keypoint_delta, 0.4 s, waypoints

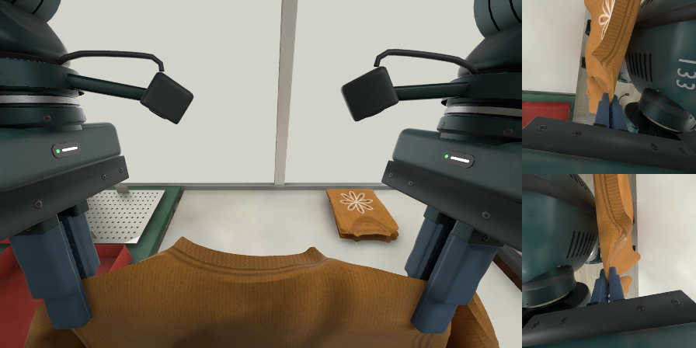R 118 174 81, -19 92 -33, -14 31 94, 4. L -130 167 81, 7 94 -34, 0 -34 -94, 3. Base. Head 0 35. Camera 1357, 0 57 82, 100 0 0

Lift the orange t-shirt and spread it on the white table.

R498536501503497494504501502 L500536501500498494500502502 B500500500
